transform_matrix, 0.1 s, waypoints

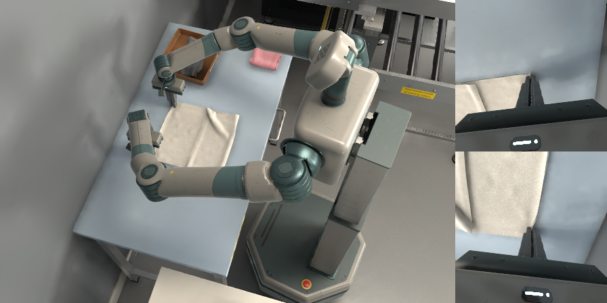R 728 -108 865, 0 0 -100, 99 15 0, 3. L 688 145 865, 0 0 -100, 99 15 0, 3. Base. Camera -71 810 2609, 24 -41 -88, -89 -45 -4
right matrix: -0.154 0.988 -0.005 0.728 0.988 0.154 0.001 -0.108 0.001 -0.005 -1.000 0.865; gripper: 0.003
left matrix: -0.154 0.988 -0.003 0.688 0.988 0.154 -0.004 0.145 -0.004 -0.004 -1.000 0.865; gripper: 0.003
base: 0.000 0.000 0.000

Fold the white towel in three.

right matrix: -0.160 0.987 0.001 0.729 0.987 0.160 -0.003 -0.108 -0.003 0.000 -1.000 0.860; gripper: 0.000
left matrix: -0.164 0.986 -0.007 0.688 0.986 0.164 0.001 0.146 0.002 -0.007 -1.000 0.859; gripper: 0.000
